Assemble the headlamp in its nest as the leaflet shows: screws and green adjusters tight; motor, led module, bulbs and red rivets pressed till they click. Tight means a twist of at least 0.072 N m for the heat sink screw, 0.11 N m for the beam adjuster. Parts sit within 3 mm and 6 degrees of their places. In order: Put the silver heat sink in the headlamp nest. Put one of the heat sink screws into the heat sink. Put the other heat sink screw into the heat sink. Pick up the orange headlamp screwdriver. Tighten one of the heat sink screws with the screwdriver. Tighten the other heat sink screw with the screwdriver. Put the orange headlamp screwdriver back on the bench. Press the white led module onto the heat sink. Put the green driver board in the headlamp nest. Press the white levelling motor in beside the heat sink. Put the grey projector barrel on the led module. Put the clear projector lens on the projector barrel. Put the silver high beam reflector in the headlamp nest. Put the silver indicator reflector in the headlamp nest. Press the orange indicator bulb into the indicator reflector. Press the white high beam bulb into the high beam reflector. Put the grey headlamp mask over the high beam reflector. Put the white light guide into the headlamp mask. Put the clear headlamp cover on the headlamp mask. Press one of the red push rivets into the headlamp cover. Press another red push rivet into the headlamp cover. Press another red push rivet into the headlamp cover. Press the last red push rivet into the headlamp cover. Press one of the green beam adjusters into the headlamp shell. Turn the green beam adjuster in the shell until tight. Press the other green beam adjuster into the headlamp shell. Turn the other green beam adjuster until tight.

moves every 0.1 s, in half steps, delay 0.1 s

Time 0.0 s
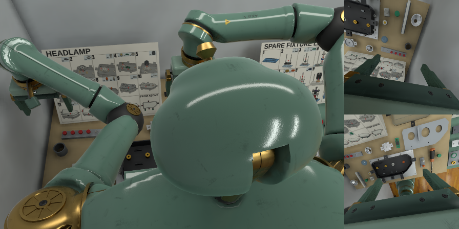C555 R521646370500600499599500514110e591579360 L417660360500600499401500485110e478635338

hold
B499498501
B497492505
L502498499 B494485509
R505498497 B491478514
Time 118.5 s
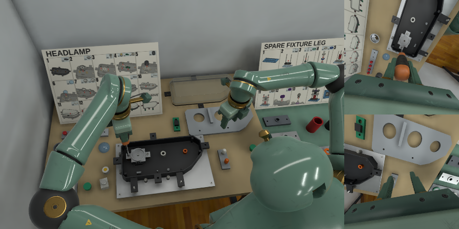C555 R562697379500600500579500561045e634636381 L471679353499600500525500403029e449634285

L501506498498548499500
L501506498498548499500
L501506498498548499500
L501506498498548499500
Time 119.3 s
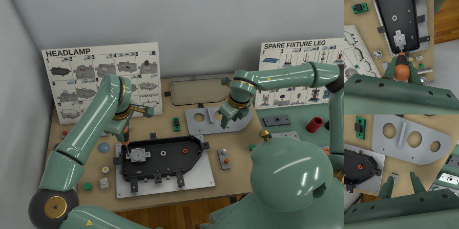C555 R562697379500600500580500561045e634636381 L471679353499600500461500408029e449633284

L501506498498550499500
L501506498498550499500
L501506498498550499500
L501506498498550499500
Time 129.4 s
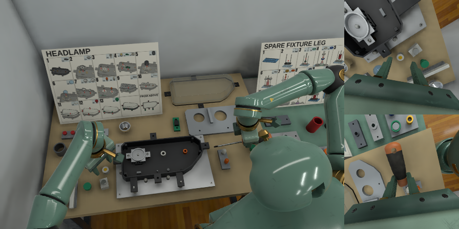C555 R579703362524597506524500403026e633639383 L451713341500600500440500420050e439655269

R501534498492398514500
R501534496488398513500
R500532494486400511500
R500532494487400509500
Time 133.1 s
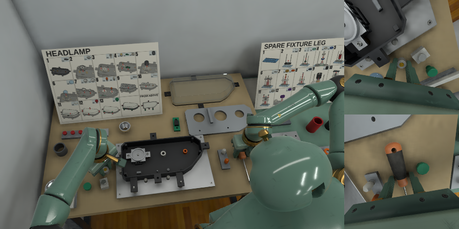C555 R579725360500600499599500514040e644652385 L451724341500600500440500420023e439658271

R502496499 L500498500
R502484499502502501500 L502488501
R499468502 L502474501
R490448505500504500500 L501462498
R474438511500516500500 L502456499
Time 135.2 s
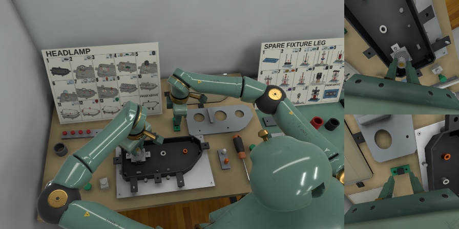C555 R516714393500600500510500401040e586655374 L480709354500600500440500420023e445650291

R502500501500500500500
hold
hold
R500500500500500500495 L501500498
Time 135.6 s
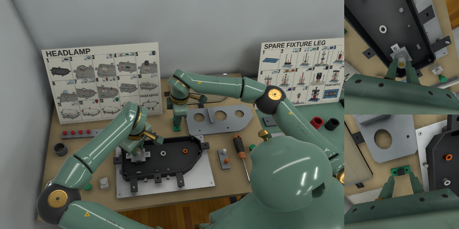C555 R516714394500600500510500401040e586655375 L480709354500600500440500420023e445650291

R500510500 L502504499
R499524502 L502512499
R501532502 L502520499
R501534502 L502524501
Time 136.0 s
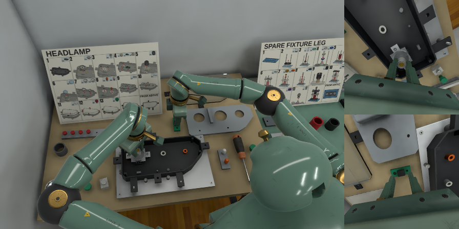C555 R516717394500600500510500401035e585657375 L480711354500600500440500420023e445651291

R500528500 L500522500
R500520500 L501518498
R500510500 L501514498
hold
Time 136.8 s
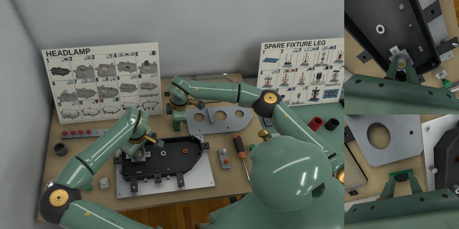C555 R516724394500600500510500401035e585661375 L481715354500600500440500420023e444653292

R502498499502500501465 L501498498500500500514
L501498498500500500509
R501498498500500500500
hold
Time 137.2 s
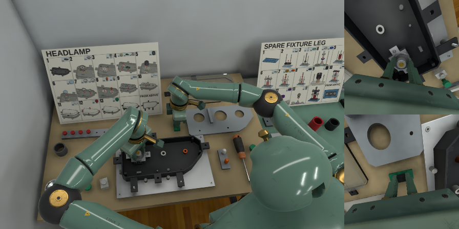C555 R516724394500600501510501401021e585660375 L481715354500600500440500420032e444653292

R501496498 L500496500
R501482498500502500500 L501482498
R500464494500508500500 L497468495500496500500
R496446480500526500500 L483464480499482498500
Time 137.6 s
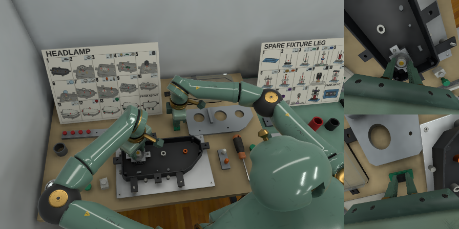C555 R516721394500600500509500400021e585660375 L480713354500600500440500420032e444652291

R493438460500546500500 L465466464497464495500
R485438433500566500500 L448474445497446491500
R479444408498582499500 L435484433495432488500
R474458392498590499500 L429494429496426486500
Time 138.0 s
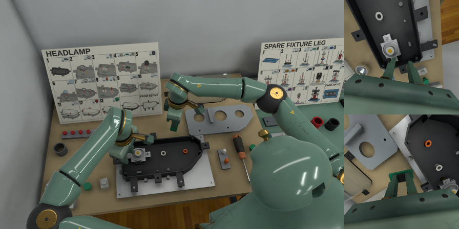C555 R513708383500600501469501405021e585652373 L471706345506600499468501405032e442652281

R474472384498594499500 L431500431498426487500
R474478384498594499500 L439508440499434489500
R475484388498590499500e463506470 L450516452500448492500
R478496399500578500500 L462524466502466494500
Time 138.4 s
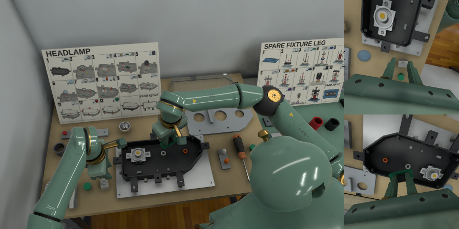C555 R507702359500600500415500447021e580648368 L457707332515599503520500402032e439659261

R481508417500562500500 L475528478501482498500
R487520440498540499500 L489526488
R492530464498520499500 L499520496
R497530482 L502510499500500500500
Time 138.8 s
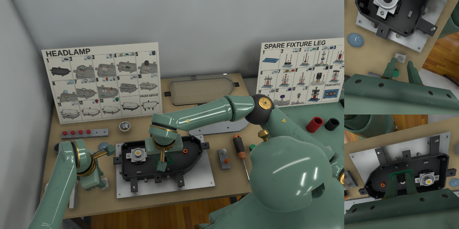C555 R503705343501600500401501484021e573651362 L452713328516598506532500405032e439663253

R500522494499502502500
R501510498 L500498500
hold
hold
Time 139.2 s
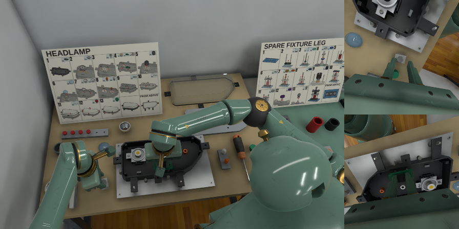C555 R502709341500600500401500486021e572655363 L452713328516598506532500405032e439664252

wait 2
R501506502
R501512504500502500500
R501518504
R501524502
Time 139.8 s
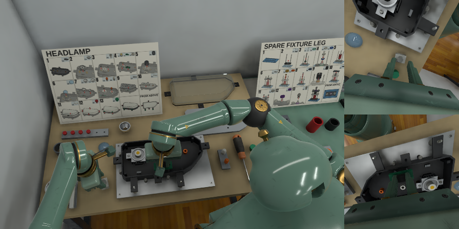C555 R502711342500600499401500487021e572656363 L452713328516598506532500405032e439664252

R502522499
R501516498
hold
hold
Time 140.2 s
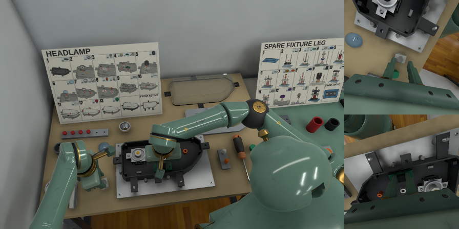C555 R503715342500600499401500487021e572659363 L452713328516598506532500405032e439664252

hold
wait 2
R501502498 L501512502500500500516
R501506496 L500524506
R503512497 L501534504
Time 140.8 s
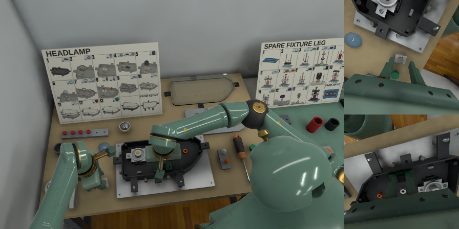C555 R503716342500600499401500487021e572659363 L452715328517598506532500405048e439664253

R502516499 L502536501
R500516500 L502530499
R500514500 L500520500
L500510500
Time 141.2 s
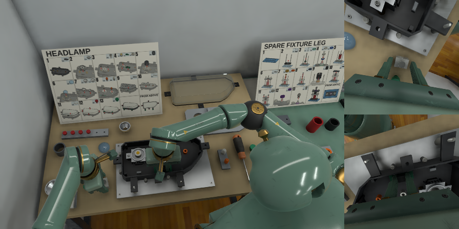C555 R503719342500600499401500487021e572661364 L452722329517598506532500405048e439665253

hold
hold
R500500500500500500515 L501498498499500502460
R500500500500500500509 L501498498499500502460
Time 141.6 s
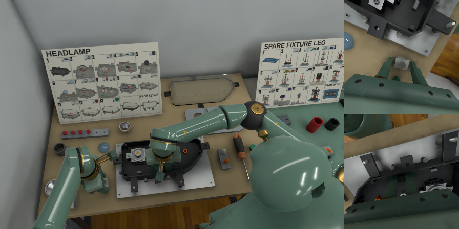C555 R503720342500600499401500487021e571662364 L452723329517598506532500405045e439666253

L500500500500500500466
hold
R502488499500498500500 L502492501500498500500
R504470501500496500500 L502482499500494500500
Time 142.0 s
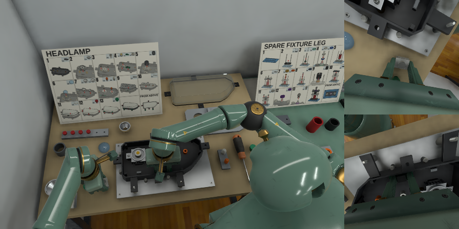C555 R503720342500600499401500486030e571662364 L452723329516599506532500405033e439666254

R512460510500480500500 L506468502500484500500
R524460526500454500500 L510458503500472500500e499486498
R533466535498428499500 L519454508500456500500
R537476536497408497500 L532452512500444500500
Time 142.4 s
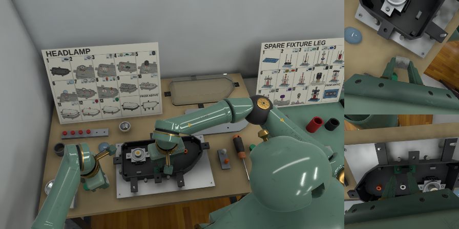C555 R506712346500600499407500463030e574656366 L453716330515599508547500412033e439664253

R539482537499396498500 L545456516500434500500
R542486535499392496500 L557460519500426500500
R545488532499392496500 L567470522500422500500
R547488531499390496500 L568482522502422501500
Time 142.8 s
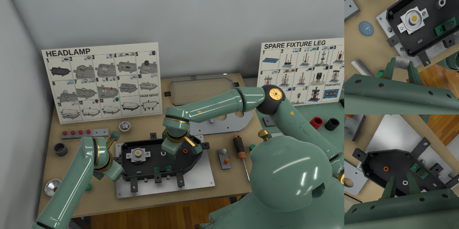C555 R515709354504600499460501409030e582650371 L464707333509599514584500446033e439661255

R550490529500388494500e539476518 L567492522502426501500e499474546
R551490526502390494500e540480518 L559502518500434500500e504480551
R552490522502390494500 L550512515500444500500e500490548
R553490518504390495500 L538526511502456499500e503500540
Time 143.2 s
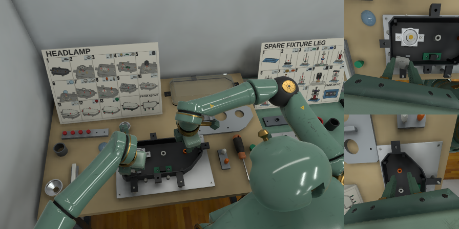C555 R526706360506600503541501409030e591645375 L478707338500599516600500496033e439657266

R553492512504392495500 L523534507502472499500e503504526
R553490505503390497500 L510534501500486500500e498512512
R552490499505390497500 L504526499e498510506
R554492495505390497500 L502520499
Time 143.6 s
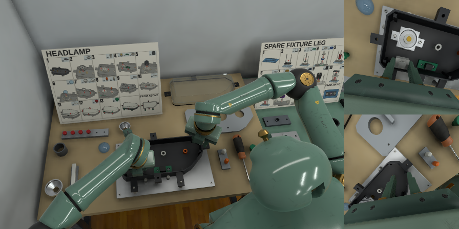C555 R539705362501599511598501480030e605638379 L482714339498599517599500514033e439658272

R550490492505392497500 L500510500
R550490486504390499500
R547492481504394499500
R548494479504392501500
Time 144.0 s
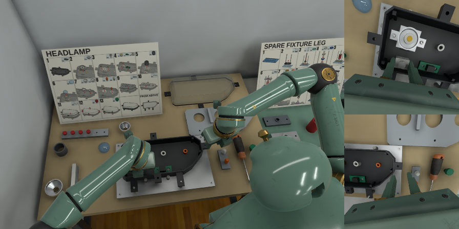C555 R548703359493599512587501549030e616635380 L482716339498599517599500514033e439659272

R545496476504400501500
R543500473502412501500
R540508472502430501500
R537518473500450500500
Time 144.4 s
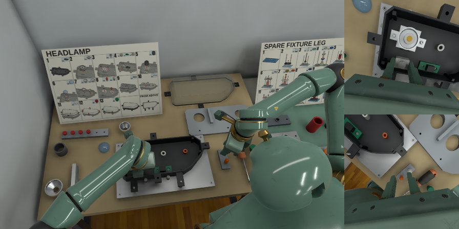C555 R559703353484599505528500596030e632636381 L482716339498599517599500514033e439659272

R529522479500472500500
R514524489500488500500
R503518497
R501508498
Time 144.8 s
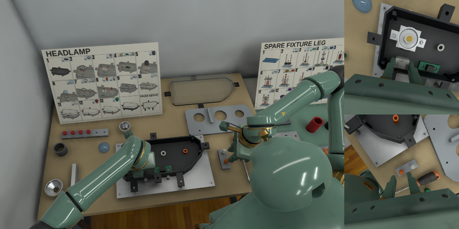C555 R562708350483598502514500599030e634639383 L482716339498599517599500514033e439659272

hold
hold
hold
L501500498
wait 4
L500502500
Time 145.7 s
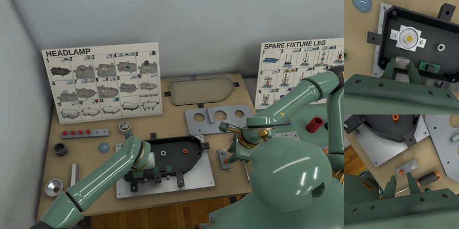C555 R562708350483599502515500599030e634639383 L482716339498599517599500514033e439659272

L500512500
L501524498
L501524498
L501518498
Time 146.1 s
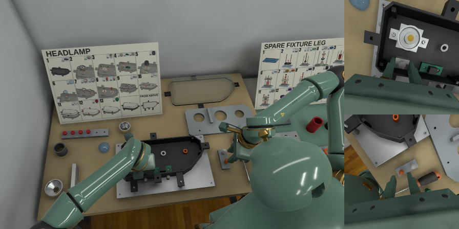C555 R562708350483599502515500599030e634639383 L482719339498599517599500514033e439660273

L500512500
hold
L500506500
L500500500
hold
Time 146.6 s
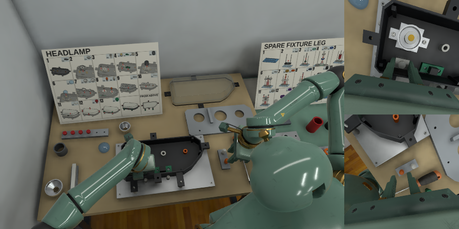C555 R562708350483599502515500599030e634639383 L482720339498599517599500514033e439661272

hold
L500500500500502500514
L500500500500502500509
hold
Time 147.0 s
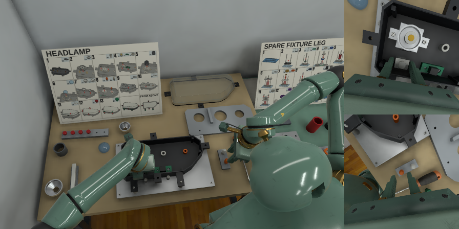C555 R562708350483599502515500599030e634639383 L482720339499599517599499513042e439661272

L501498498
L501494498
L501480498
L496464501
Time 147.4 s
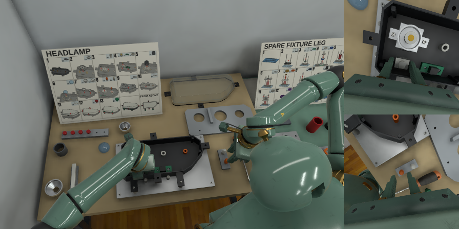C555 R562708350483599502515500599030e634639383 L482719339498599517599499513042e439661272

L471458506498510499500
L444458514494524500500
L415466520487542500500
L394476527483558501500
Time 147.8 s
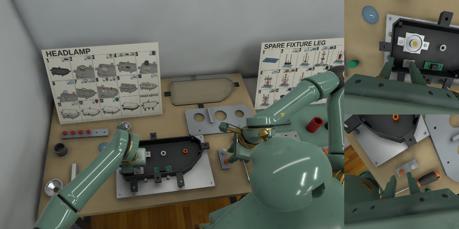C555 R562708350483599502515500599030e634639383 L473710341500599514600500501042e439658270

L383482530482566503500
L379486529482566505500e508468538
L374486529483568509500
L374484531486568512500
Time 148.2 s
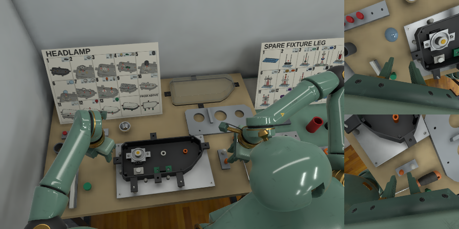C555 R562708350483599502515500599030e634639383 L448707348502600500589499454042e440654274

L374488531486568512500
L380490531488564513500
L391494528492556514500
L407502525494544513500
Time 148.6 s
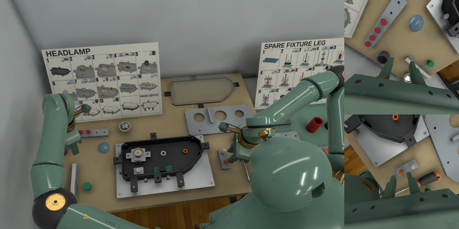C555 R562708350483599502515500599030e634639383 L421705355492599493556499417042e444648287

L425514519497530512500
L450526514500516508500
L475526507
L491522502
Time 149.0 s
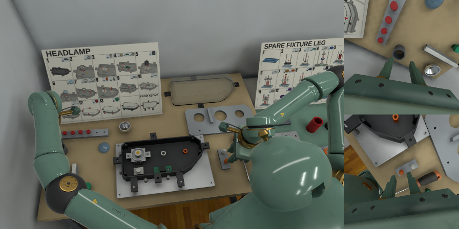C555 R562708350483599502515500599030e634639383 L407708359485599493540500408042e447651297

L498512499
L500504500
hold
hold
hold
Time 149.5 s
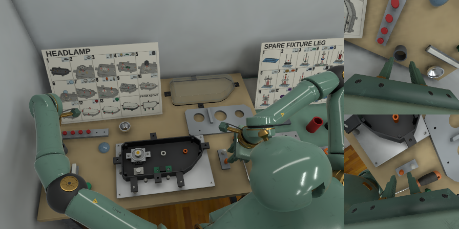C555 R562708350483599502515500599030e634639383 L406711359484599493540500408042e447653298

L499512504500500500516
L500526508
L502536509
L500538506
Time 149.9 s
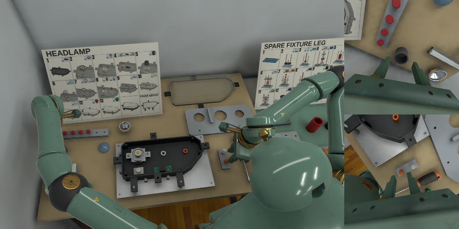C555 R562708350483599502515500599030e634639383 L406715361484599493540500408058e447654299

L499530502500500500500
L500522500
L502510501
hold
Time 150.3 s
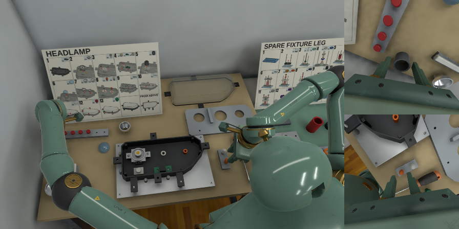C555 R562708350483599502515500599030e634639383 L406721361484599493540500408058e447658300

hold
hold
L501498498500500500460
L501498498500500500460
L501500498500500500460
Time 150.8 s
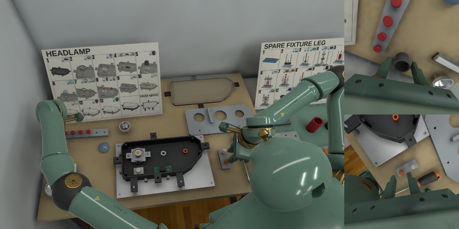C555 R562708350483599502515500599030e634639383 L406721361484599493540500408041e447658300

hold
L502496499
L507484498
L517470499
L541464496
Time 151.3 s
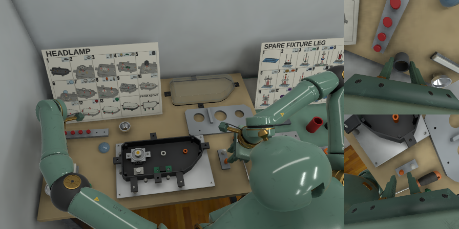C555 R562708350483599502515500599030e634639383 L407719361484599493540500408041e447657300

L564462494
L586464492
L605466490
L616468489
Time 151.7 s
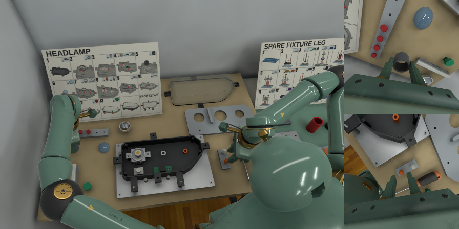C555 R562708350483599502515500599030e634639383 L423711360484598493540500408041e445651293

L619470487
L622470488
L620470490498500499500
L620472490
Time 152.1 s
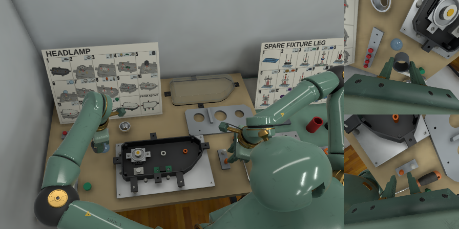C555 R562708350483599502515500599030e634639383 L448705357484598493540500408041e445646289

L615476491
L603484491501500498500
L588492493
L569506493
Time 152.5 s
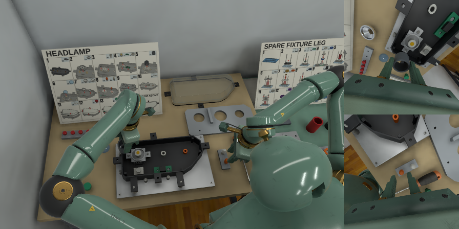C555 R562708350483599502515500599030e634639383 L472701355483598493539500408041e448642293

L547518495
L526524497
L509520498
L502512499
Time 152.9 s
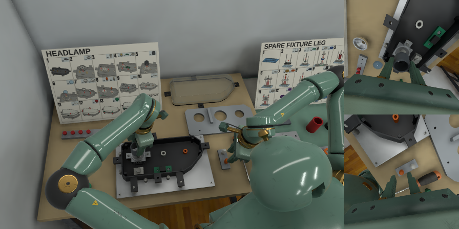C555 R562708350483599502515500599030e634639383 L480704354484598493539500408041e450643297

hold
hold
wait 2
L502506501
L504514501
